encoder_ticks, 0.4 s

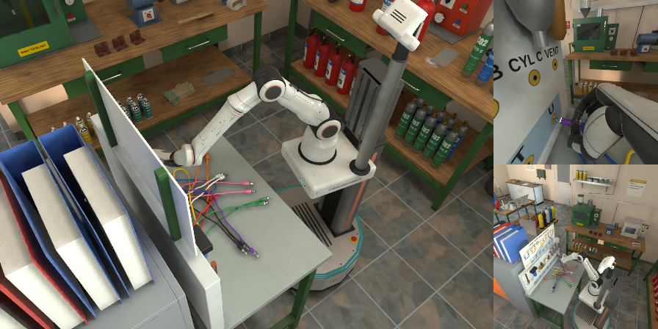R joints 6 39 100 88 -33 3, 806 -174 58, 60 6 -80, 18 -98 5, 0, tips 25 56 156, 29 75 157, 10 63 91, -15 61 81, -31 58 74. Torso joints 540. Base. Camera 831 953 1409, -26 -58 -77, -92 39 1
2122,2494,3180,3053,1671,2080,0,25,56,156,29,75,157,10,63,91,-15,61,81,-31,58,74,540,0,0,2048

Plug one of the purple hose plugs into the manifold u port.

2141,2479,3195,2953,1736,2144,0,27,76,145,30,57,146,10,63,92,-15,61,82,-30,59,73,540,0,0,2049
